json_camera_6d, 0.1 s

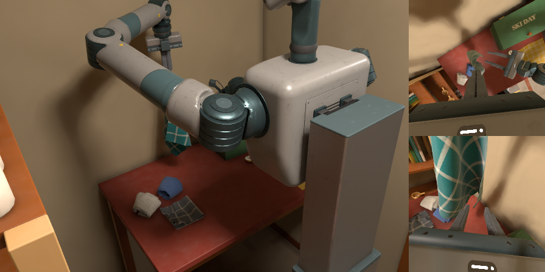R -52 -65 1556, -72 49 48, 20 -53 83, 45. L -139 -234 1409, 8 82 57, 97 -19 13, 1. Base. Camera 980, -7 -86 -50
{"right": {"position": [-0.052, -0.065, 1.556], "rotation": [-0.662, -0.694, -0.284, 0.196, -0.526, 0.828], "gripper": 0.045}, "left": {"position": [-0.139, -0.234, 1.409], "rotation": [-0.215, -0.541, 0.813, 0.973, -0.187, 0.134], "gripper": 0.001}, "base": [0.000, 0.000, 0.000]}

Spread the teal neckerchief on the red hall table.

{"right": {"position": [-0.073, -0.055, 1.567], "rotation": [-0.655, -0.706, -0.269, 0.214, -0.515, 0.830], "gripper": 0.045}, "left": {"position": [-0.138, -0.234, 1.409], "rotation": [-0.216, -0.541, 0.813, 0.973, -0.187, 0.134], "gripper": 0.000}, "base": [0.000, 0.000, 0.000]}
